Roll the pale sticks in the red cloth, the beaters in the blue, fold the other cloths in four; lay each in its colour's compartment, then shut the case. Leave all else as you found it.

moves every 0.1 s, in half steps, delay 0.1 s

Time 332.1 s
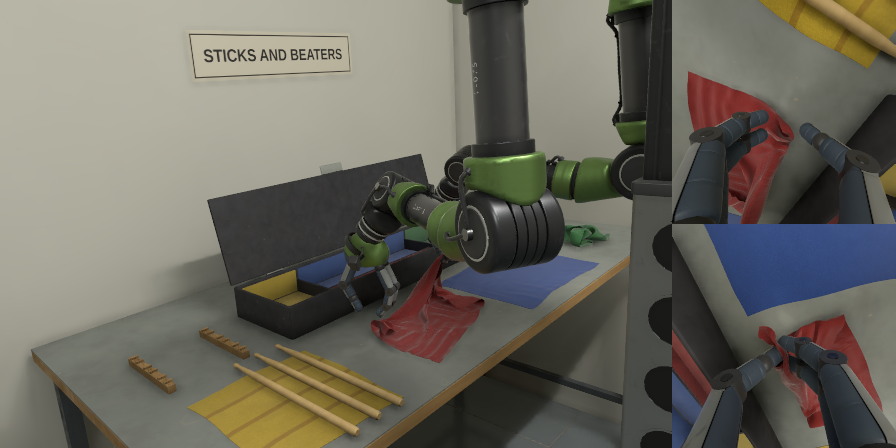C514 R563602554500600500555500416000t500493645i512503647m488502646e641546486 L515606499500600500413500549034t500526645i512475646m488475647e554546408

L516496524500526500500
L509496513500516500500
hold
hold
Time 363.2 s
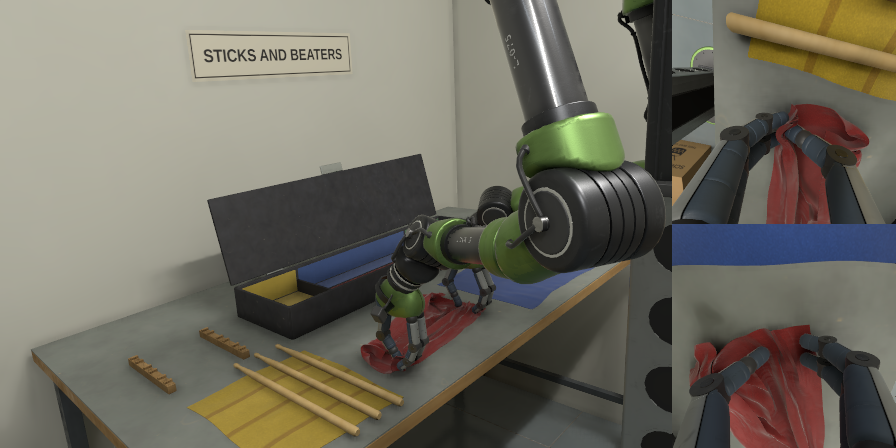C514 R570622529500600500571500429030t500477645i512524646m488524646e658542482 L526619466500600500423500564000t500507646i512497647m488496647e564536377

Rt500504500i500496500m500496500
Rt500504500i500496500m500496500
Rt500504500i500496500m500496500
Rt500504500i500496500m500496500
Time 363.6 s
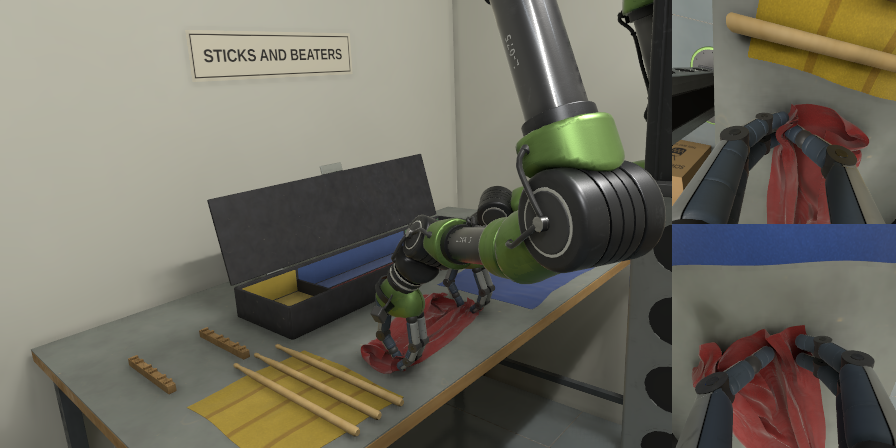C514 R570622529500600500571500429021t500481645i512520646m488519646e658542482 L526619466500600500423500564000t500507646i512497647m488496647e564536377

Rt500504500m500496500
Rt500504501i500496501m500496501
Rt500504501m500496501
Rt500504500i500496500m500496500
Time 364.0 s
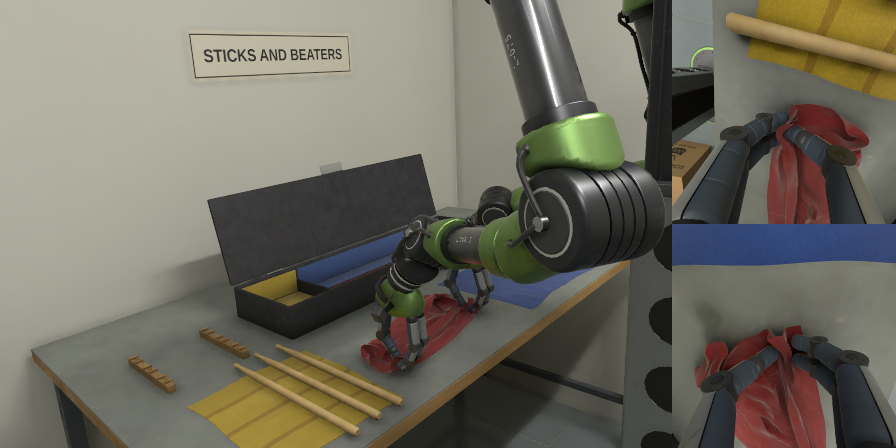C514 R570622529500600500571500429013t500486645i512516646m488515646e658542482 L526619466500600500423500564000t500507646i512497647m488496647e564536377

Rt500505500i500495500m500494500
Rt500505500i500495500m500494500
Rt500505500i500495500m500495500
Rt500505500i500495500m500495500
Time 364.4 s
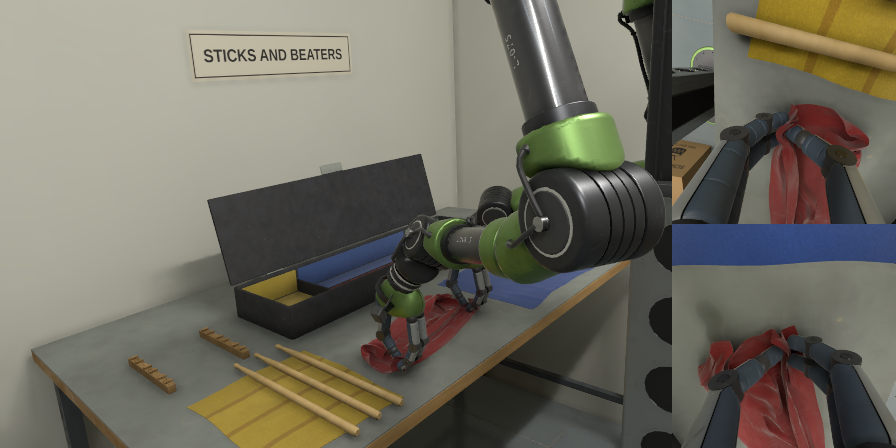C514 R570622529500600500571500429002t500491645i512511647m488510647e658542482 L526619466500600500423500564000t500507646i512497647m488496647e564536377

Rt500505500i500495500m500495500
Rt500501500i500495500m500494500
Rt500500499i500494499m500493499
Ri500493499m500498499
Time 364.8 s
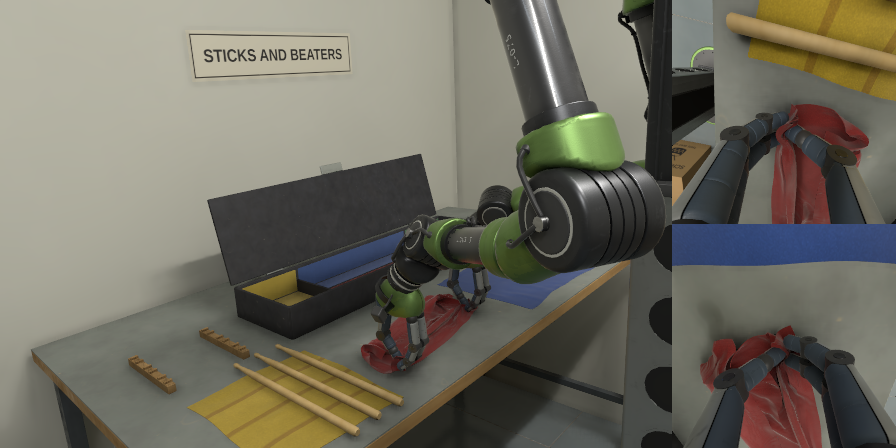C514 R570621529500600500571500429000t500493646i512508647m488507648e658542481 L526619466500600500423500564000t500507646i512497647m488496647e564536377

Ri500493499
Rt500510496i500494497m500493497
Rt500520490i500487493m500484493
Rt500529482i500480487m500477487
Rt500530481i500478487m500476486
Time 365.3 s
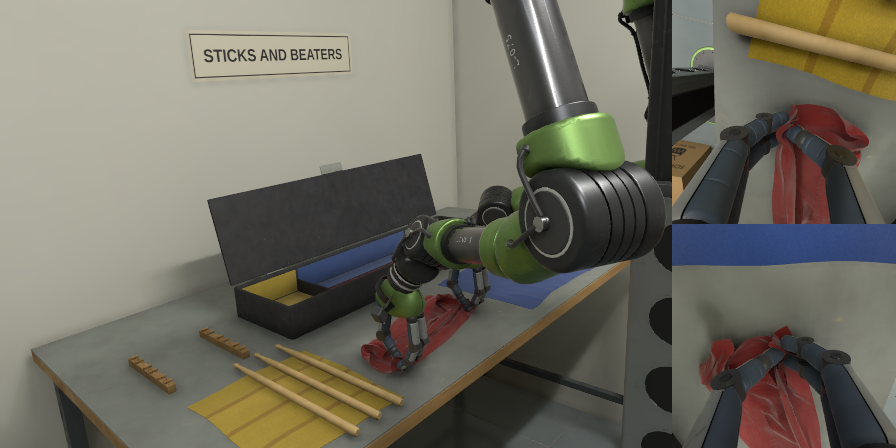C514 R570621529500600500571500429000t500492646i512505647m488505647e658542481 L526619466500600500423500564000t500507646i512497647m488496647e564536377

hold
Rt500529482m500477487
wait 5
R503500500
R503496500
R503494500
R500490500
R500488500
